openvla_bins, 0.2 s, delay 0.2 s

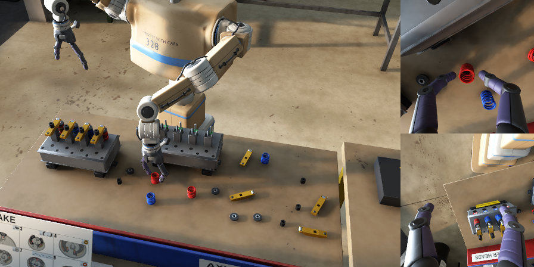R -513 -287 1538, -1 73 68, 88 33 -34, 126, tips 0 -74 146, 0 74 147. L -169 157 1449, 0 73 68, 80 41 -43, 44, tips 0 31 146, 0 -30 146. Base. Camera 1142, 1 -73 -68

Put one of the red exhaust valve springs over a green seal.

128 128 128 128 128 128 255 128 128 128 128 128 128 128 128 128 128 128 128 84 128 126 128 128 130 128 128 128 128
